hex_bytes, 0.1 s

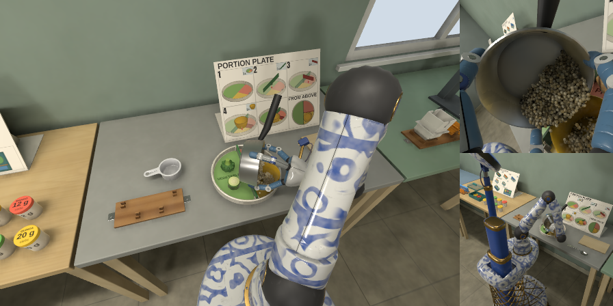R 80 503 396, -93 5 36, 20 90 40, 129, tips 0 -74 147, 60 38 146, -63 37 145. Base. Head -15 49. Camera 632, 0 76 65, 100 0 0

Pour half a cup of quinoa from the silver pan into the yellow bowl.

8398227FD8087F68E7315800800800800800800800800800800800800800800
